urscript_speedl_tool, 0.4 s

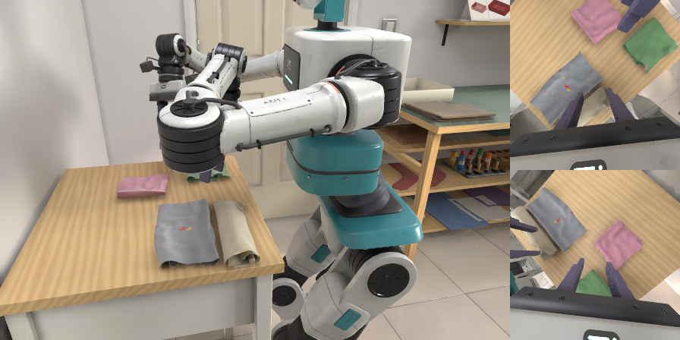R -221 353 937, -1 95 -32, -78 19 60, 53. L -99 363 794, -18 98 7, 36 0 93, 56. Base. Camera 1270, 0 41 91, 100 0 0

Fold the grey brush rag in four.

speedl(in_tool([0.098, -0.046, 0.042, -0.03, -0.18, 0.45]), a=5) # right
rq_move(140) # right
speedl(in_tool([-0.031, -0.081, 0.015, 0.08, -0.08, -0.59]), a=5) # left
rq_move(133) # left
set_base([0.000, 0.000, 0.000])
